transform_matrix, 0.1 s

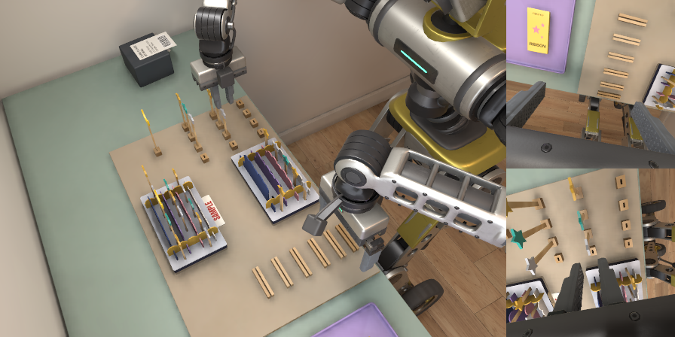R 415 -251 152, 0 1 -100, -100 1 0, 20. L 404 207 221, 0 0 -100, -2 -100 0, 110. Base. Camera 684 481 920, -24 -55 -80, -88 47 -6
right matrix: -0.011 -1.000 0.002 0.415 -1.000 0.011 0.009 -0.251 -0.009 -0.002 -1.000 0.152; gripper: 0.020
left matrix: 1.000 -0.017 0.003 0.404 -0.017 -1.000 -0.003 0.207 0.003 0.003 -1.000 0.221; gripper: 0.110
base: 0.000 0.000 0.000

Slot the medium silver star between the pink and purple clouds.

right matrix: -0.011 -1.000 0.002 0.416 -1.000 0.011 0.002 -0.262 -0.002 -0.002 -1.000 0.142
left matrix: 1.000 -0.017 0.003 0.404 -0.017 -1.000 -0.002 0.207 0.003 0.002 -1.000 0.221
